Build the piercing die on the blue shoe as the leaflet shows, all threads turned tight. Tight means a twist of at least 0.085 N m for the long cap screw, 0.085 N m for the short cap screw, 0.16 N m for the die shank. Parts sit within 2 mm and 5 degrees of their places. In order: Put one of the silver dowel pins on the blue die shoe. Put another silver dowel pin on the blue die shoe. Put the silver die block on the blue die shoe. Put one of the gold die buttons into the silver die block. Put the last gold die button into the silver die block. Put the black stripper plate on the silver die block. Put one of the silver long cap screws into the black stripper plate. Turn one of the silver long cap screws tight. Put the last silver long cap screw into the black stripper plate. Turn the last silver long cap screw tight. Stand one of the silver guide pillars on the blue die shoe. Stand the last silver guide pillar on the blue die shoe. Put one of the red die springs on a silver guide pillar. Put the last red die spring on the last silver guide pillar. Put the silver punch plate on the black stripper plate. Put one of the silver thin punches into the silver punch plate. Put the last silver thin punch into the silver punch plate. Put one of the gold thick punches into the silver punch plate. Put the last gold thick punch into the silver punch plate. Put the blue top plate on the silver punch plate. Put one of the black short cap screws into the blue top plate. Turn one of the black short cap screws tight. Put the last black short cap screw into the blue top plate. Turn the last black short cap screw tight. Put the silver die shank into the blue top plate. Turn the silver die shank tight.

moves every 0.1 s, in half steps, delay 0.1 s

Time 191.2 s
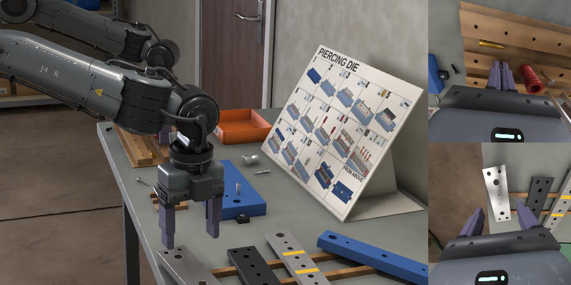C521 R497631483499600500588501548070e413547485 L475645631500600500470500595006e395555615

L503466497
L508458485
L520460468
L537472442
L552484420
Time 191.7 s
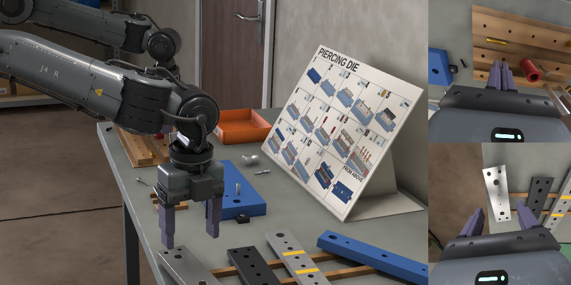C521 R497631483499600500588501548070e413547485 L477637628500600501470500595006e394555610

L558492409
L558492406
L556492408499500499500
L555492409
L552494417
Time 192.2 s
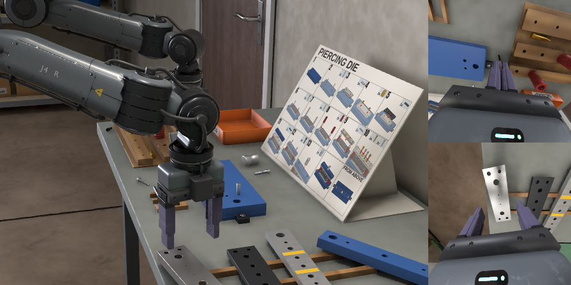C521 R497631483499600500588501548070e413547485 L492634603500600501470499595006e405557613

L547496427
L533504448
L520512465
L508518485
L503518494
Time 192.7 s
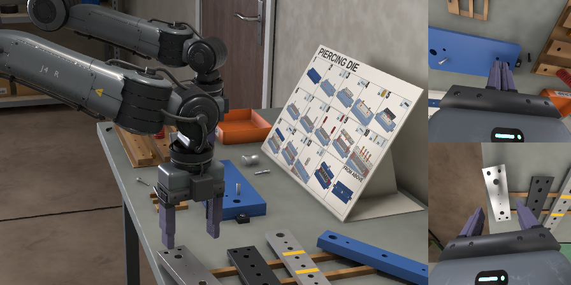C521 R497631483499600500588501548070e413547485 L502634586500600500470500595006e418559611

L500512500
hold
hold
hold
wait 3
L501506501
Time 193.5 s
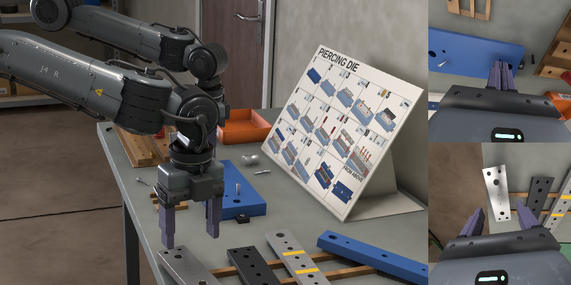C521 R497631483499600500588501548070e413547485 L503637586501600500470500595006e419559611

L501512501
L501510501
L500506500
L500506500
L500506500
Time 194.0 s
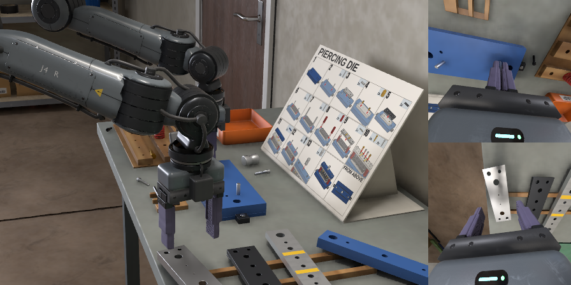C521 R497631483499600500588501548070e413547485 L503639586500600500470500595006e420559611

hold
hold
hold
L500512500
L500524500
L500522500
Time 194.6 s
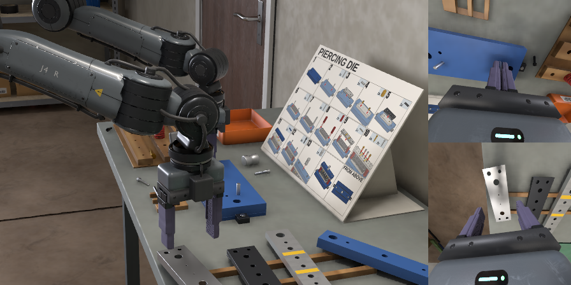C521 R497631483499600500588501548070e413547485 L503640586501600500470500595006e420559611

L500512500
L500506500
hold
hold
L500500500500500500510
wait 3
